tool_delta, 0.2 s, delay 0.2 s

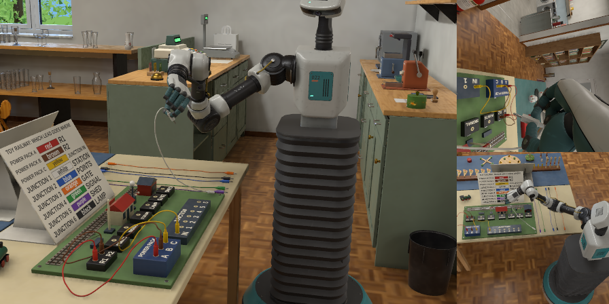R -172 329 1584, -45 79 -42, 55 -12 -83, 0, tips 18 35 106, 19 56 107, 7 45 63, -11 43 56, -22 42 51. Base. Camera 1416, 1 26 96, 100 -2 0

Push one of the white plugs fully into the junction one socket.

R501497496500500500499t500506497i501493495m500500500r500500499l501500501 B505500500
